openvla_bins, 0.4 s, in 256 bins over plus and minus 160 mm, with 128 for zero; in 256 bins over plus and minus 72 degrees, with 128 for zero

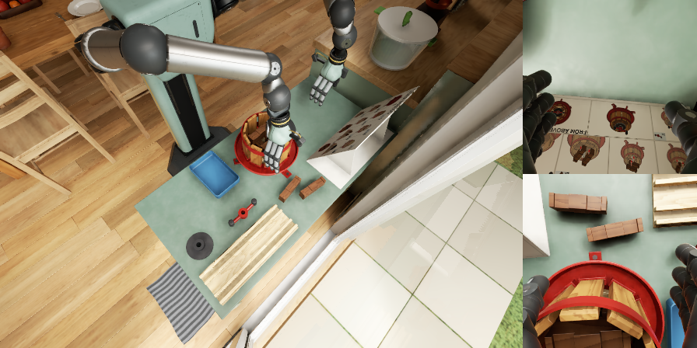R 86 -68 840, 18 63 76, -72 61 -33, 121, tips 0 -70 145, 23 69 147, 0 68 146, -23 69 146. L 266 -340 982, -1 45 89, 70 -63 33, 108, tips 0 64 145, 23 -62 146, 0 -62 147, -23 -62 146. Base. Camera 912, 2 -45 -89

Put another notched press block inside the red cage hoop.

141 185 175 142 121 139 244 128 128 128 128 128 128 128 128 128 128 128 128 128 128 128 128 128 128 219 128 128 128 128 128 128 128 128 128 128 128 128 128 128 128
